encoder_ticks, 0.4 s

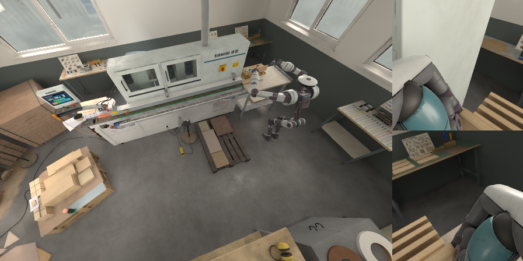R joints 119 29 -73 78 42 -71 111, 1031 -94 1089, 47 46 -75, 69 -73 -2, 0, tips 29 54 100, 25 64 155, 8 55 93. L joints 104 47 -54 85 33 -67 101, 1009 366 1082, 62 -34 -71, -57 -82 -10, 0, tips 30 -55 100, 24 -68 156, 9 -55 93. Torso joints 355. Base. Camera -1006 1931 2645, 53 -12 -84, -27 -96 -4
3402,2381,1215,2934,2531,1236,3306,0,29,54,100,25,64,155,8,55,93,3233,2586,1431,3017,2418,1282,3198,0,30,-55,100,24,-68,156,9,-55,93,355,0,0,2048

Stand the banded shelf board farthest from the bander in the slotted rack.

3409,2338,1214,2863,2538,1276,3275,0,29,54,100,33,27,135,9,55,94,3250,2541,1425,2958,2419,1315,3173,0,30,-55,99,33,-26,134,9,-55,93,355,0,0,2048
